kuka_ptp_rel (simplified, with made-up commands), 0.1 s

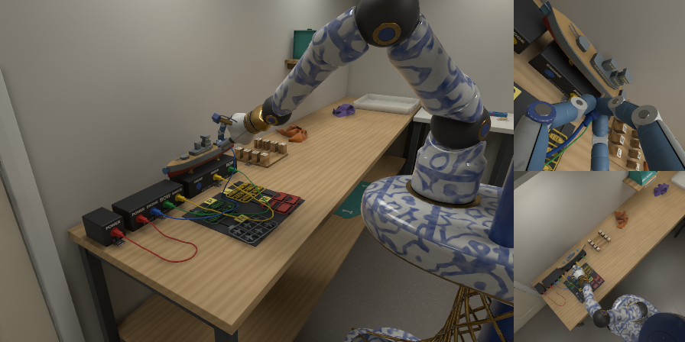R joints -66 47 -56 117 13 -16 94, 652 106 205, 85 -18 -50, 8 -89 45, 5, tips 0 -13 146, 4 2 145, -12 8 146. Torso joints 578. Base. Camera 49 826 514, 51 -76 -41, -83 -55 0

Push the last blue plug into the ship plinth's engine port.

PTP_REL {A1 3.02, A2 3.20, A3 3.18, A4 -1.41, A5 -0.85, A6 -4.02, A7 0.57}
GRIP(0.0)
SET_torso({t1 -0.9})
